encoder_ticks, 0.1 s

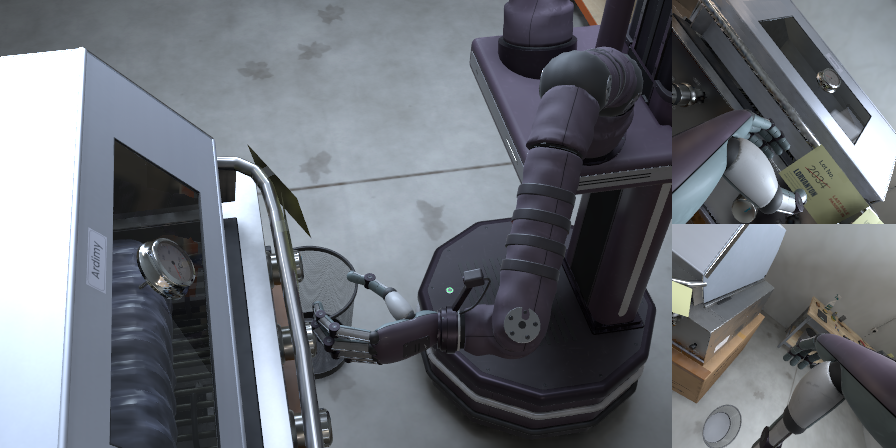R joints -42 10 2 98 -44 63 55, 533 -15 1275, 0 0 -100, 100 0 0, 114, tips 15 -24 137, 21 109 141, 4 109 141, -13 110 136, -28 111 118. L joints 35 36 -33 73 106 77 -33, 606 580 1097, 65 -76 -2, -76 -65 2, 60, tips 15 -5 140, 21 -79 140, 4 -80 140, -12 -81 136, -27 -83 121. Torso joints 533. Camera 724 1385 2099, -10 -68 -73, -99 16 -1
1564,2162,2070,3159,1546,2766,2675,114,15,-24,137,21,109,141,4,109,141,-13,110,136,-28,111,118,2447,2459,1676,2882,3256,2926,1677,60,15,-5,140,21,-79,140,4,-80,140,-12,-81,136,-27,-83,121,533

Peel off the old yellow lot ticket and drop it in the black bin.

1565,2162,2070,3159,1546,2766,2675,114,15,-24,137,21,109,141,4,109,141,-13,110,136,-28,111,118,2427,2470,1687,2877,3265,2897,1670,60,15,-5,140,21,-79,140,4,-80,140,-12,-81,136,-27,-82,121,533
